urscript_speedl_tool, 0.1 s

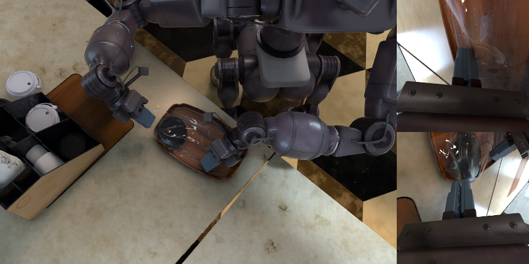R -88 923 415, 67 68 -30, 62 -74 -26, 2. L 81 977 307, -61 71 -35, 60 71 36, 0. Camera 1760, 5 92 38, 100 -6 0

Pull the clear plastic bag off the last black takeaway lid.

speedl(in_tool([0.000, 0.000, 0.000, 0.00, 0.00, 0.00]), a=5) # right
rq_move(254) # right
speedl(in_tool([0.000, 0.000, 0.000, 0.00, 0.00, 0.00]), a=5) # left
rq_move(255) # left
